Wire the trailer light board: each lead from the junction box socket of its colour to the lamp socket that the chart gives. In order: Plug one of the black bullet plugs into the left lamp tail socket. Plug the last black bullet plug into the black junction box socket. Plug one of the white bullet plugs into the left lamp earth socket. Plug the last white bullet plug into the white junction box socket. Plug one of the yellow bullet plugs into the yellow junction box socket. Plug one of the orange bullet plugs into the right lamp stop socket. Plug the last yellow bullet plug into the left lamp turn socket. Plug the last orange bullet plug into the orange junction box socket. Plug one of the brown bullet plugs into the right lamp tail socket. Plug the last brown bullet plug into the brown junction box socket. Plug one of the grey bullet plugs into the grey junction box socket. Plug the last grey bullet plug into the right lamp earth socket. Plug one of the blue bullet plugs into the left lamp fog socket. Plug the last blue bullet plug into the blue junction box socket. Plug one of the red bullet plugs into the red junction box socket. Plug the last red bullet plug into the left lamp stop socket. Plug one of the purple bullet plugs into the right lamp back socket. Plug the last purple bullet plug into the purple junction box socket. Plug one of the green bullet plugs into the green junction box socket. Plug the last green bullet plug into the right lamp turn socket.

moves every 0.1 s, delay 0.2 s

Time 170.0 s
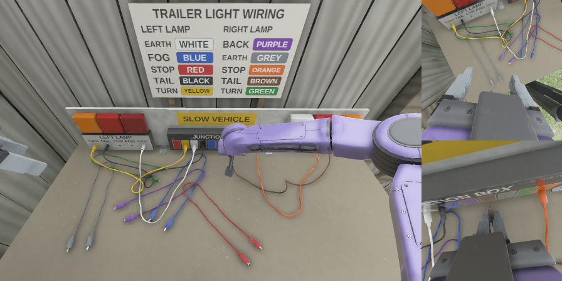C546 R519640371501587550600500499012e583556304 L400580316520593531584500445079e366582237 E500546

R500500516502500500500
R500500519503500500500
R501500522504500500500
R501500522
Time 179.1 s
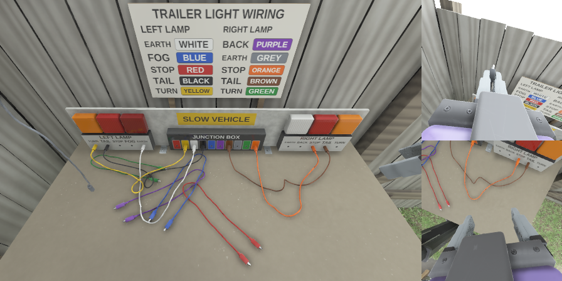C546 R601580313480593532584500554080e634581233 L408478332475517595597500525011e378537256 E500546

L583508500498515500500e520480512
L582508499499515500500e522480513
L583508499498515500500e525480514
L582508499499516500500e527480515
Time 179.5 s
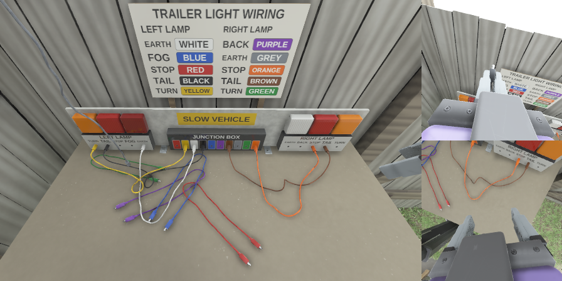C546 R601580313480593532584500554080e634581233 L434480332489517598599500511011e384530259 E500546

L582508499499516500500e529481516
L582508498499516500500e531482517
L582508498499515500500e535483518
L582508498499515500500e537484519
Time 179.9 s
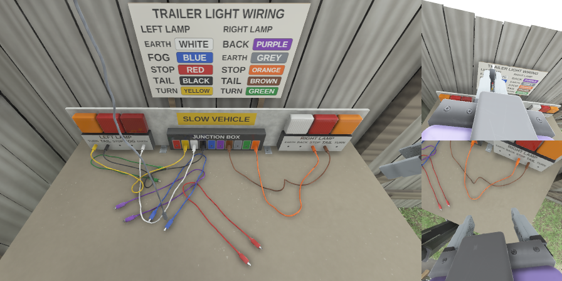C546 R601580313480593532584500554080e634581233 L461482332506519598600500494011e393523264 E500546

L582507499499515500500e539486519
L582507499499516500500e541488519
L582507498499516500500e544490519
L581507498499516501500e546492518
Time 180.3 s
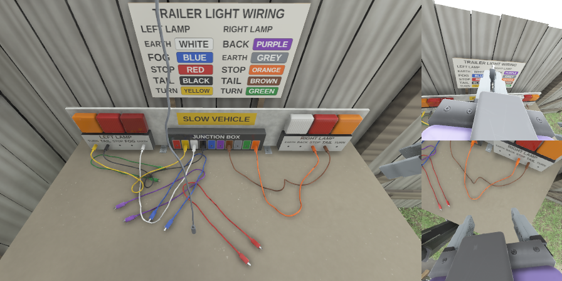C546 R601580313480593532584500554080e634581233 L488485331521521595598500478011e405517270 E500546

L581508497499515501500
L581507497500515500500
L582507497500515500500
L582507497500515500500e553500512
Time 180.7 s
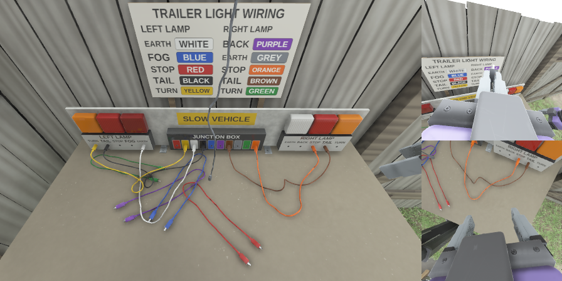C546 R601580313480593532584500554080e634581233 L514487331537523590592500462011e420514275 E500546

L581507497499515500500e556505512
L581507497499516500500e558509511
L581507497499516500500e561512507
L579508496500515501500e562515503
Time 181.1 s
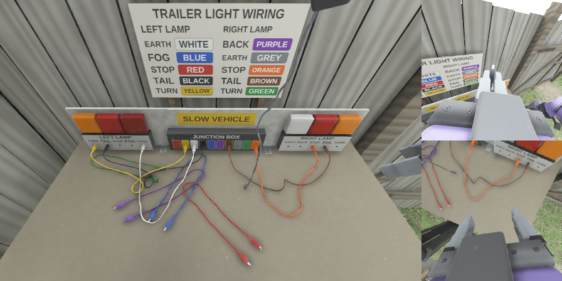C546 R601580313480593532584500554080e634581233 L541490329551524583585500447011e437513279 E500546

L569513495499514501500e554516502
L553519492498513502500e539515503
L525531489496510504500e509511509
L498543486494508506500e482506516
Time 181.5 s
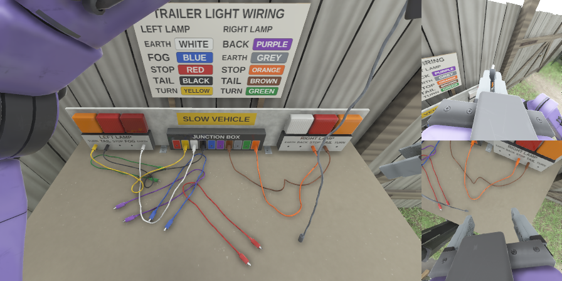C546 R601580313480593532584500554080e634581233 L566493328564526572575500434011e457517280 E500546

L471556482492505509500e457503520
L453564481490503511500e445503521
L447571482489501512500e443506518
L447574486488499512500e447508514
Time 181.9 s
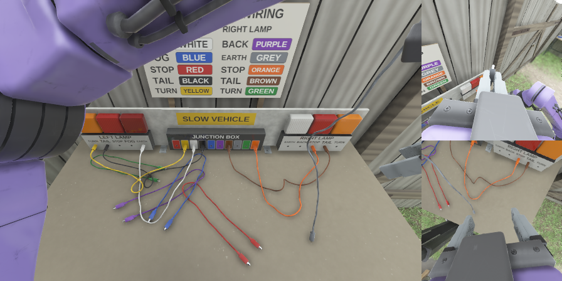C546 R601580313480593532584500554080e633581233 L571505324569533564568500427011e455520284 E500546

L452576494488496511500e456510511
L456577502488493510500e464511509
L462578510487490509500e474512509
L466579518487488507500e482513510
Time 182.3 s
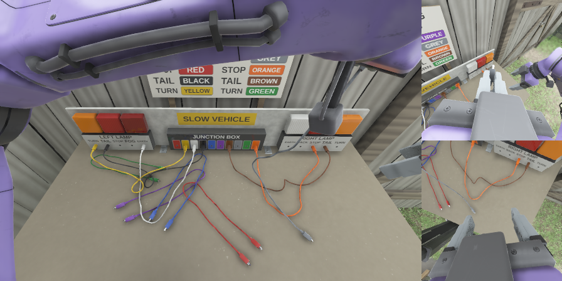C546 R601580313480593532584500554080e634581233 L555528319564548559568500426011e438522289 E500546

L472580526488485506500e491514512
L477582533488483504500e499516513
L481583537488482503500e506518515
L484579537488482502500e509520515
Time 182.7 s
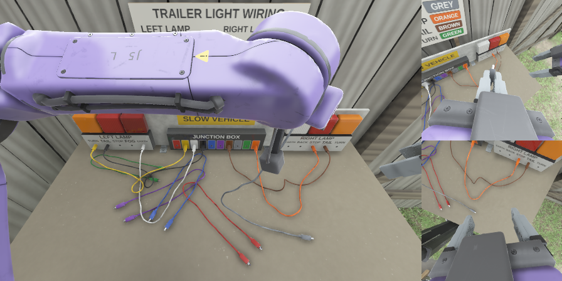C546 R601580313480593532584500554080e634581233 L543554323553561559576496435011e431526293 E500546

L489557527492487501500e508515512
L493531515
L497509505499497500500
hold
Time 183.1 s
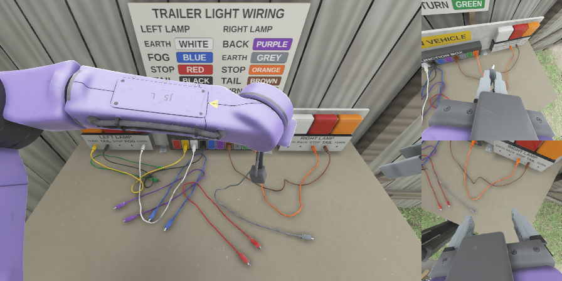C546 R601580313480593532584500554080e634581233 L538579335540570559587491452011e432532297 E500546

hold
hold
hold
L500500500
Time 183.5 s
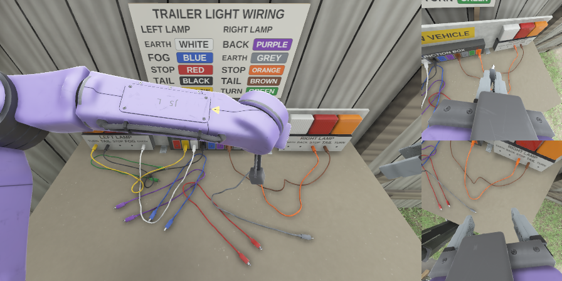C546 R601580313480593532584500554080e634581233 L537582336538571559589491454011e433533298 E500546

L500501500
L496521510497495500500
L492546523493489500500e508518511
L487569535490484500500e512528517
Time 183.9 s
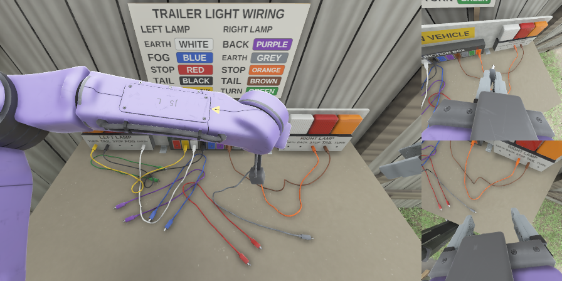C546 R601580313480593532584500554080e634581233 L537582336538571559589491454011e433533298 E500546

L486579540488482499500e514536520
L485582540488481498500e514539519
L485582539488481497500e515542518
L486578538490483497500e514543515
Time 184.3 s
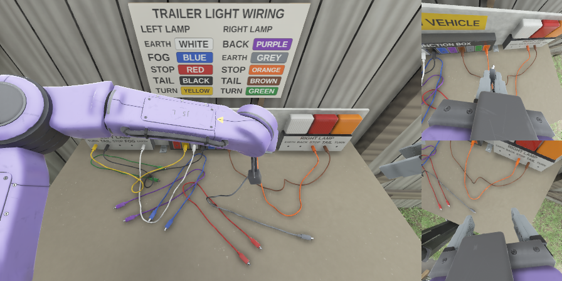C546 R601580313480593532584500554080e634581233 L534599345530576557594487469011e436540302 E500546

L487573538491485497500e514544513
L490562538493488497500e513541510
L493550536495491498500e513537507
L496535530
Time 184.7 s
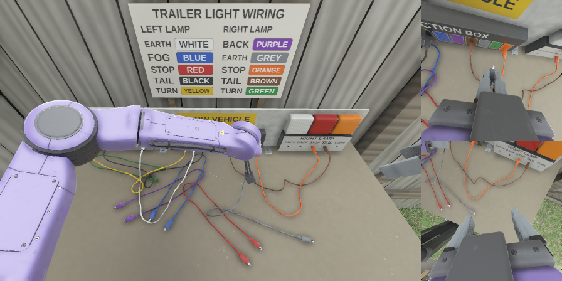C546 R601580313480593532584500554080e634581233 L530625358521583552598482490011e441554308 E500546

L498522522
L499511513500499499500
hold
L500501502
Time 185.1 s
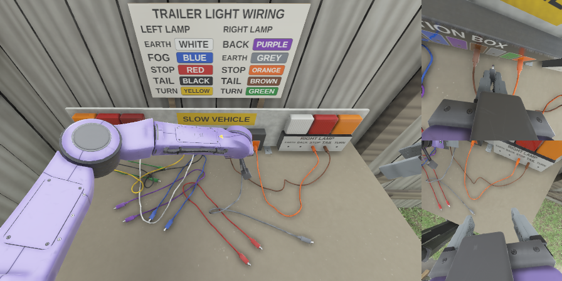C546 R601580313480593532584500554080e634581232 L528639368518585550598480498011e445564309 E500546

hold
hold
hold
hold
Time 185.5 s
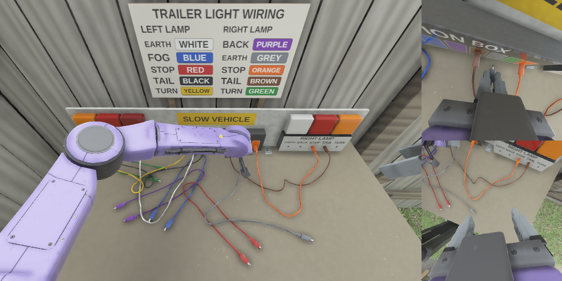C546 R601580313480593532584500554080e634581233 L528640370519585550598479499011e446565310 E500546

hold
hold
hold
L499500505
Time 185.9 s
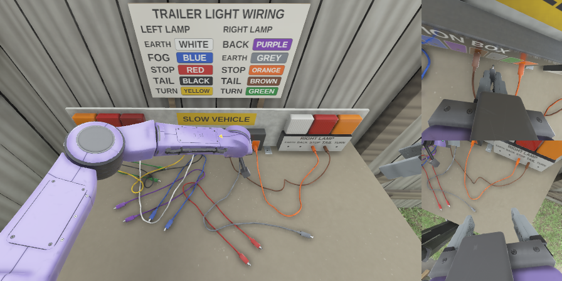C546 R601580313480593532584500554080e634581233 L528640370519584550598479499011e446565310 E500546

L499500509
L499501513
L500500513
L500500515501500500500
